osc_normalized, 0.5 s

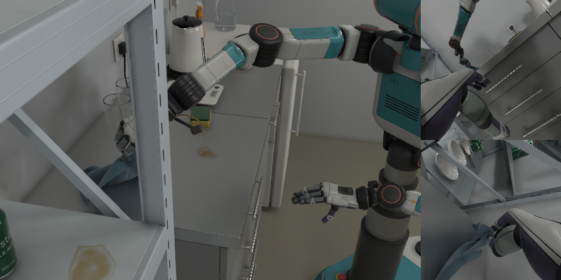R 834 -238 993, 31 -49 -81, 92 37 13, 0, tips 17 53 115, 21 65 123, 5 49 120, -13 53 120, -28 56 107. L 384 -9 778, 43 -43 -80, -56 56 -61, 93, tips 15 10 122, 21 -103 119, 4 -105 123, -13 -106 119, -28 -102 98. Camera 1181 702 1635, -46 -72 -52, -85 53 1

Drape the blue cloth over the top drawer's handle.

[-0.305, 0.115, 0.525, 0.429, -0.051, -0.318, 1.00, 0.005, 0.045, -0.028, -0.002, -0.031, -0.013, 0.003, -0.014, -0.008, 0.000, 0.000, 0.000, 0.000, 0.000, 0.000, 0.000, 0.000, 0.000, 0.000, 0.000, 0.000, -1.00, 0.000, 0.000, 0.000, 0.000, 0.000, 0.000, 0.000, 0.000, 0.000, 0.000, 0.000, 0.000, 0.000, 0.000, 0.000]
